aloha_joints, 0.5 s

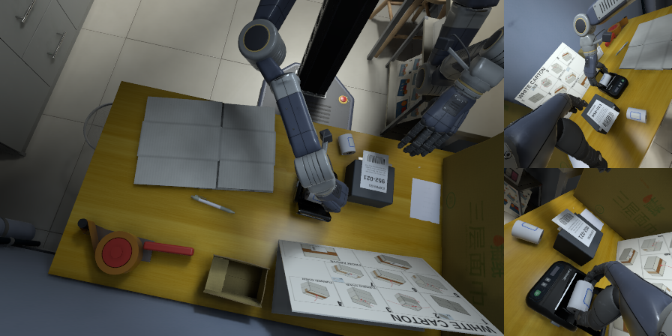R joints 4 71 -70 35 87 -72 -63, 607 -12 823, -1 -17 -99, 5 98 -17, 52, tips 15 13 124, 24 80 126, 7 80 125, -10 43 56, -22 42 51. L joints 19 31 -17 124 27 -115 -7, 427 166 963, 0 0 -100, -91 42 0, 96, tips 15 12 123, 21 -106 124, 4 -106 125, -13 -107 122, -28 -104 102. Torso joints 543. Base. Camera 834 -220 1645, -30 1 -95, -20 98 7
[0.329, 0.538, -0.293, 2.160, 0.471, -2.016, -0.116, 1.00, 0.015, 0.012, 0.123, 0.021, -0.106, 0.124, 0.004, -0.106, 0.125, -0.013, -0.107, 0.122, -0.028, -0.104, 0.102, 0.071, 1.246, -1.216, 0.611, 1.517, -1.259, -1.104, 0.54, 0.015, 0.013, 0.124, 0.024, 0.080, 0.126, 0.007, 0.080, 0.125, -0.010, 0.043, 0.056, -0.022, 0.042, 0.051, 0.543, 0.000, 0.000, 0.000]

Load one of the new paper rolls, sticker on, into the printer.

[0.329, 0.538, -0.293, 2.160, 0.471, -2.016, -0.116, 1.00, 0.015, 0.012, 0.123, 0.021, -0.106, 0.124, 0.004, -0.106, 0.125, -0.013, -0.107, 0.122, -0.028, -0.104, 0.102, 0.130, 1.185, -1.159, 0.639, 1.561, -1.225, -1.190, 0.39, 0.016, 0.028, 0.122, 0.023, 0.071, 0.125, 0.006, 0.073, 0.124, -0.011, 0.042, 0.056, -0.022, 0.042, 0.051, 0.543, 0.000, 0.000, 0.000]
